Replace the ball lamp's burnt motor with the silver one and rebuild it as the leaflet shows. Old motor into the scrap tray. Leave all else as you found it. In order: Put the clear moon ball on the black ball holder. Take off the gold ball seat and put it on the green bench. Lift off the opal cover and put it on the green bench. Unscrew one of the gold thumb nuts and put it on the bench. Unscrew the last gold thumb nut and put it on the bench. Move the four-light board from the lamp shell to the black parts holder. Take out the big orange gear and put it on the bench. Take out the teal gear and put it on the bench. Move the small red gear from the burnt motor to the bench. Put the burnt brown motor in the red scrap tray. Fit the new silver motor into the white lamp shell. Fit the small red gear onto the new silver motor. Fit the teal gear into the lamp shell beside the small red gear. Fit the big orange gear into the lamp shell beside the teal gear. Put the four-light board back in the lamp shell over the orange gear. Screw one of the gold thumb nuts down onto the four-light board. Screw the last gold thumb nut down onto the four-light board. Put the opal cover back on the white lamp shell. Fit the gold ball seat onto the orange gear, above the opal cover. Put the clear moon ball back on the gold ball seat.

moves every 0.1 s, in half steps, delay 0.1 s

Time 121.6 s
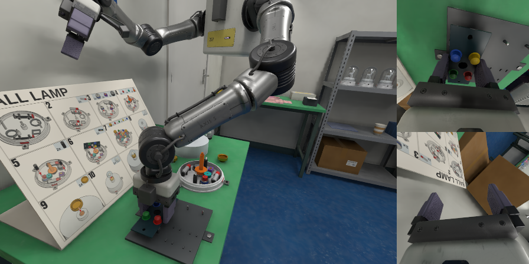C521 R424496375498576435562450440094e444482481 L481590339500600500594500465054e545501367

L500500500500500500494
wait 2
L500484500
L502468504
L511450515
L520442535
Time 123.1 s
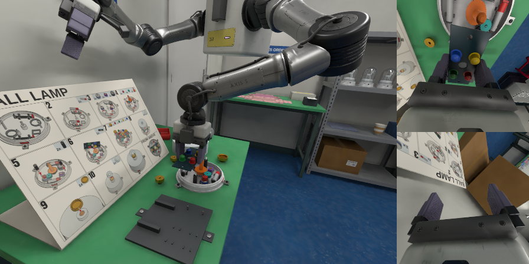C521 R424496375498576435562450440094e444482481 L501567373500600500594500465054e572487358

L541494572e522500503
L529520552
L516530529
L505524510
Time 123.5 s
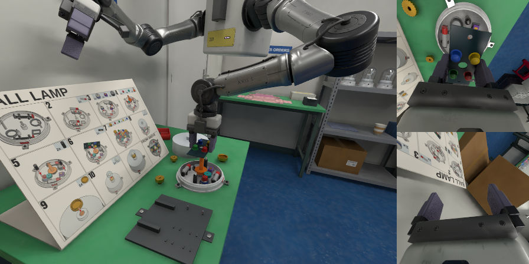C521 R424496375498576435562450440094e444482481 L509567387500600500594500465054e577487358

L500516498
L498510498
hold
hold
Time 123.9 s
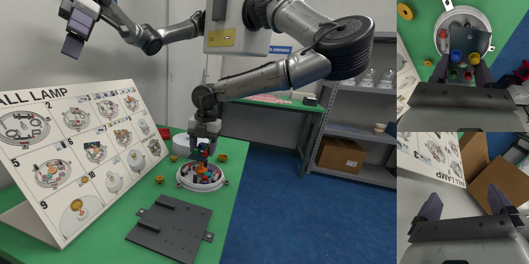C521 R424496375498576435562450440094e444482481 L509570387500600500594500465054e577489359

hold
L500518500
L500536500
L500544502
L502540500
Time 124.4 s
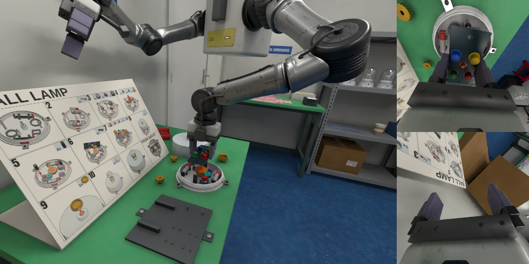C521 R424496375498576435562450440094e444482481 L509574387500600500594500465054e576491360

L500530500
L500520500
L500510500
hold
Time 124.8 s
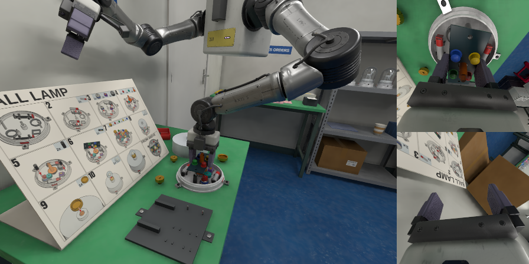C521 R424496375498576435562450440094e444482481 L509581387500600500594500465054e575494361

hold
hold
L500504500
L500508500
L500508500
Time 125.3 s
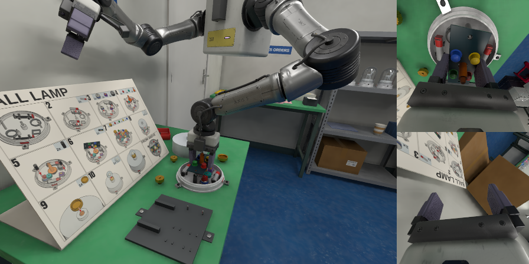C521 R424496375498576435562450440094e444482481 L509581387500600500594500465054e575494361

L500508500
L500510500
L500510500
L500508500
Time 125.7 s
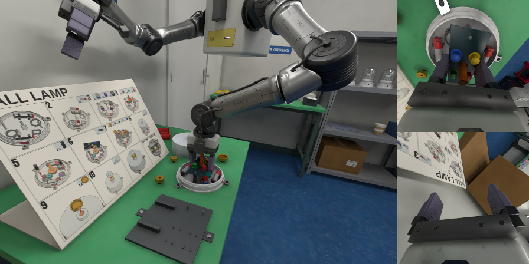C521 R424496375498576435562450440094e444482481 L509583387500600500594500465054e574496362

L500508498500498502512
hold
L500500500500500500500
hold
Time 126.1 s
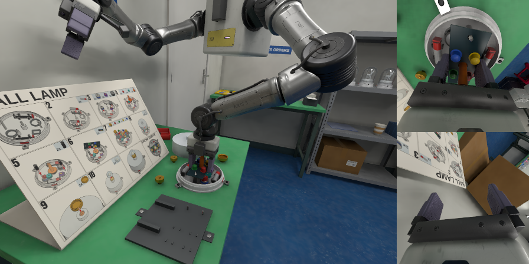C521 R424496375498576435562450440094e444482481 L509585387499600500594501466054e574496362

hold
hold
hold
hold
L502480500
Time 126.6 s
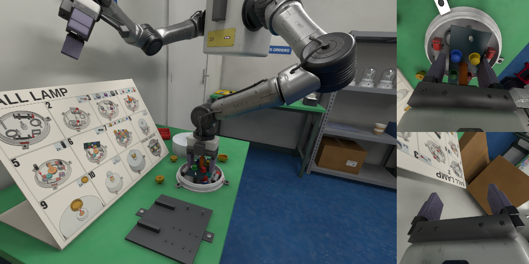C521 R424496375498576435562450440094e444482481 L509585387500600500594500466066e574496362

L502458500
L500436498e509464483
L494424496500500500472
L475430484
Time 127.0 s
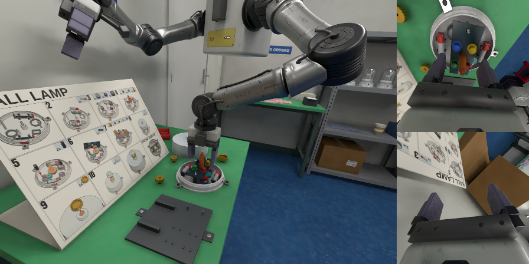C521 R424496375498576435562450440094e444482481 L509575387500600500594500466066e576492360

L456452469
L440492464
L438530468
L436548474
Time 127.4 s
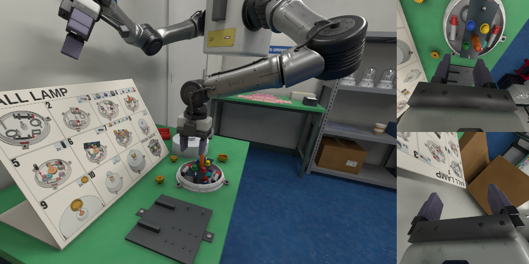C521 R424496375498576435562450440094e444482481 L499568381500600500594500466044e572489358

L436550476
L433548480
L435548486
L441542494e439526520
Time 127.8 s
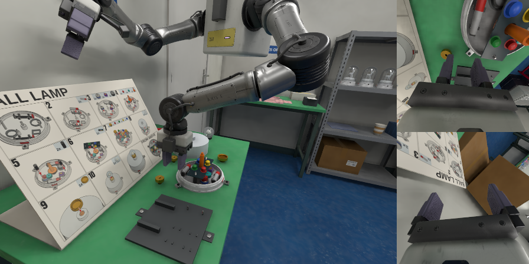C521 R424496375498576435562450440094e444482481 L485579376500600500594500466038e560497362

L454532497
L470520498
L486512499
L494506500
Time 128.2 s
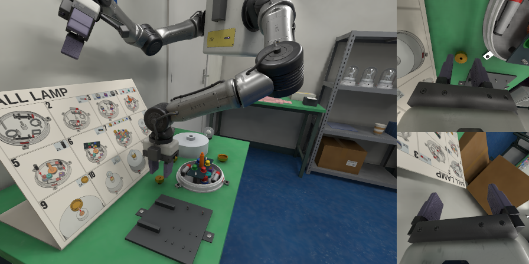C521 R424496375498576435562450440094e444482481 L476585376500600500594500466038e549501366

hold
hold
hold
L500516500
L500530500
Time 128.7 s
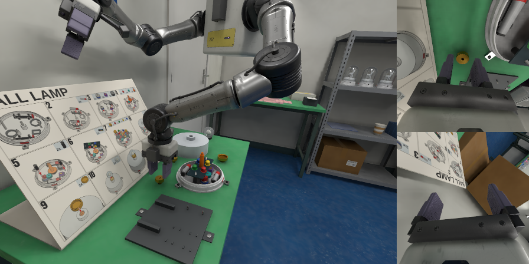C521 R424496375498576435562450440094e444482481 L476585376500600500594500466038e548502366

L500526502
L500512500500502500483
L500506498
hold
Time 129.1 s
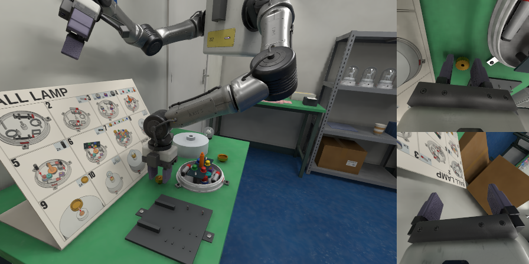C521 R424496375498576435562450440094e444482481 L476590376500600500594500465038e547504368

hold
hold
hold
hold
hold
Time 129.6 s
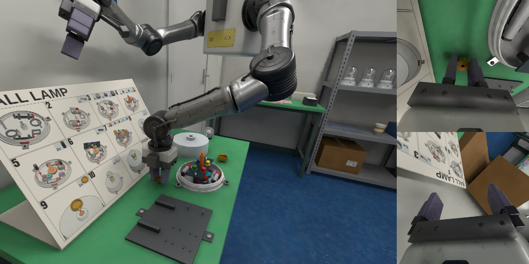C521 R424496375498576435562450440094e444482481 L476590376500600500594500465025e547504368

L500492500
L502482500
L512466497
L528454496
L556446496
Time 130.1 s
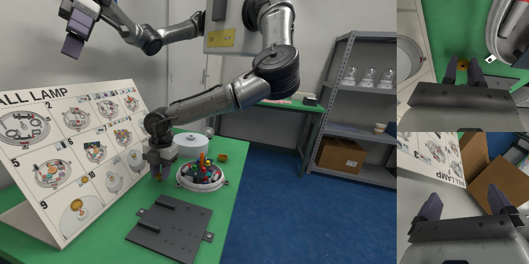C521 R424496375498576435562450440094e444482481 L477587376500600500594500465025e549503367

L580444497
L590442496
L588448496e581444475
L576480497
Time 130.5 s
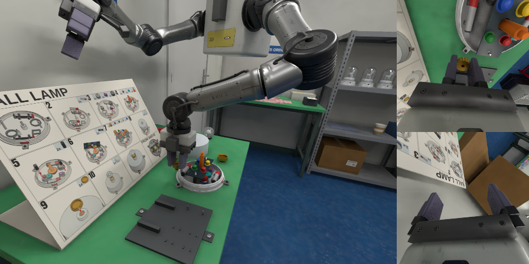C521 R424496375498576435562450440094e444482481 L492574375499600500594500465025e565494360

L558514498
L532528502
L510524501
L500514498
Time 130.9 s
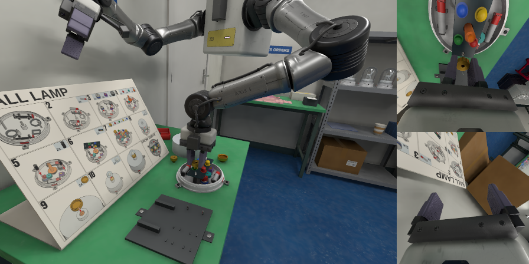C521 R424496375498576435562450440094e444482481 L504574375500600500594500465025e574489359

L500510500
hold
hold
hold
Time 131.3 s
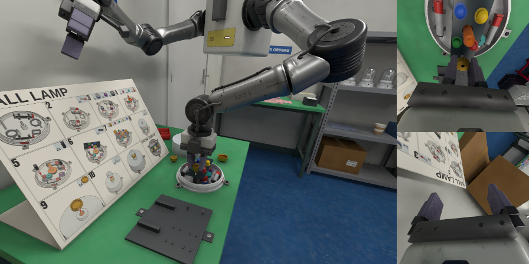C521 R424496375498576435562450440094e444482481 L504577374500600500594500465025e574490359

hold
L498504500
L498506500
L498508500
L500508498498500500500
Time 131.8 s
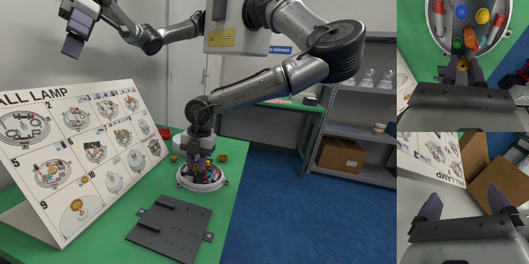C521 R424496375498576435562450440094e444482481 L504577375500600500594500465025e574491359

L500510498
L500508500500498500510
L500502500500498500503
L500500500500500500500
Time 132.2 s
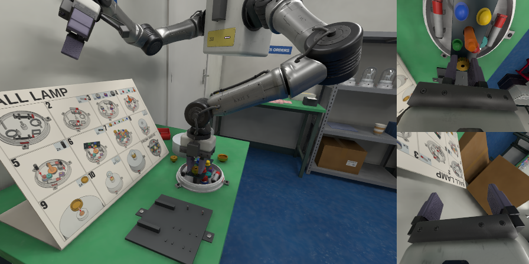C521 R424496375498576435562450440094e444482481 L504579374500600499594500465025e573492360

hold
hold
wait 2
L485498487
L474496474
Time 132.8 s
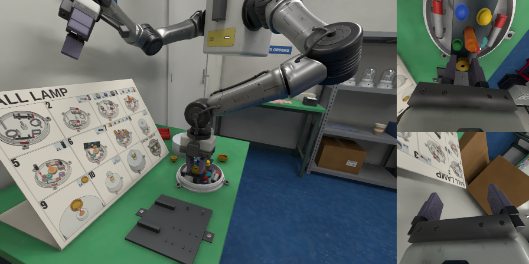C521 R424496375498576435562450440094e444482481 L504579374500600499594500465028e573492360

L492500474
L515502489
L532504524
L536504554
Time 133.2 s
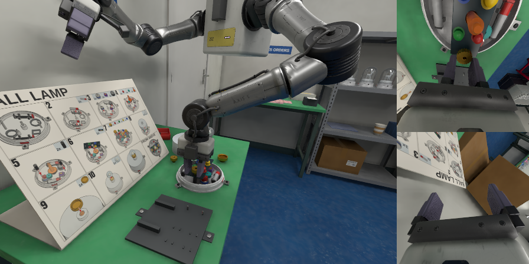C521 R423496375498576435563450440094e444482481 L503579370499600500594501465028e573491360

L515502551
L488498525
L469496480
L466496446e478492493
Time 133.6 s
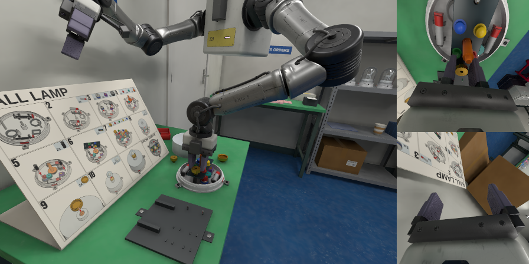C521 R424496375498576435562450440094e444482481 L505579379500600499594500466028e574493360

L485498449
L510502475
L531504522
L536504554
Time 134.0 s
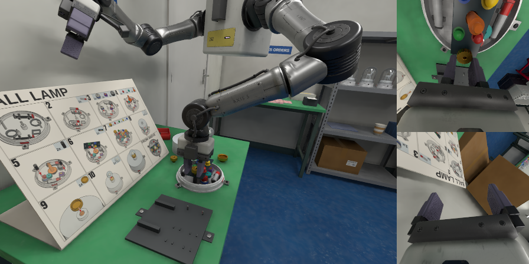C521 R423496375498576435562450440094e444482481 L503579370499600500594500465028e573491359

L515502551
L487498523
L469496480
L466496446
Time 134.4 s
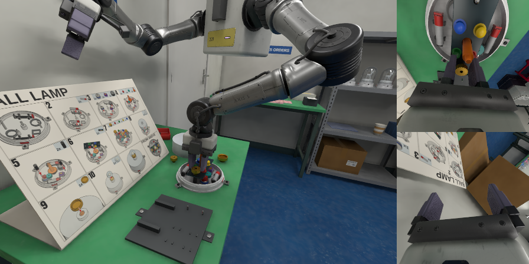C521 R424496375498576435562450440094e444482481 L505579379500600499594500466028e573492360

L485498449
L512502475
L531504522
L536504554
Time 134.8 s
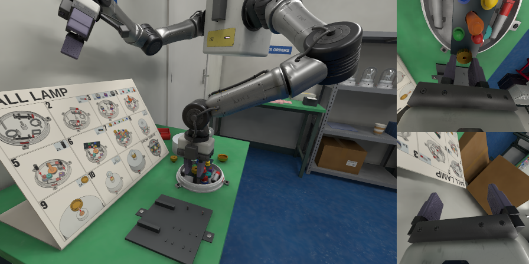C521 R423496375498576435562450440094e444482481 L503579370499600500594501465028e573491360

L515500551
L487498523
L469496478e472500496
L466496446
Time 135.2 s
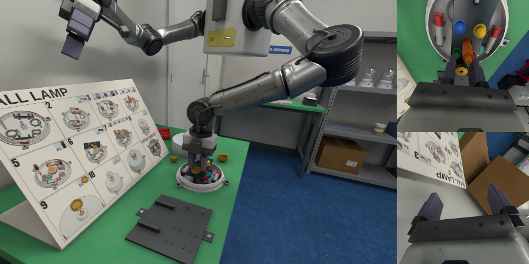C521 R424496375498576435562450440094e444482481 L505579379500600499594500466028e574493360

L485498449
L513502477
L531504522
L536504554
